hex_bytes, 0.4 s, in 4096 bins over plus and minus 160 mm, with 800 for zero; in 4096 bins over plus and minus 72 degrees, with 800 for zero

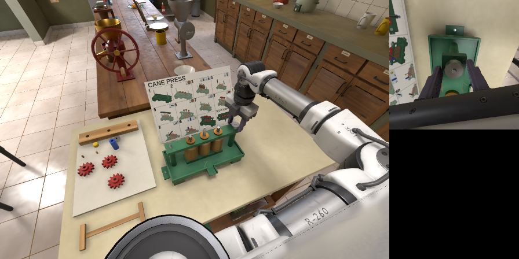R 163 491 459, -3 100 -1, 62 1 -78, 44. Base. Head -22 49. Camera 679, 0 75 66, 100 0 0

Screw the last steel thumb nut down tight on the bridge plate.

6ED6FC6578017FA79F993800800800800800
